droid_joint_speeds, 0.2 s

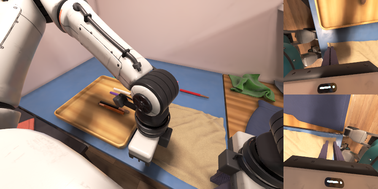R joints 117 28 -110 130 104 -71 -2, 299 -86 13, 0 0 -100, -99 -12 0, 21. L joints 124 29 -115 136 106 -65 14, 275 103 13, 0 0 -100, 99 12 0, 2. Torso joints 201. Base. Head 32 42. Camera 141 44 397, 63 39 -67, 53 -85 0

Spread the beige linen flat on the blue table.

[0.06, -0.02, -0.07, 0.07, 0.01, 0.08, 0.05, 0.78, 0.00, -0.03, 0.00, 0.07, -0.05, 0.04, 0.11, 0.83, 0.009, 0.000, 0.000, 0.00, 0.00, 0.00]
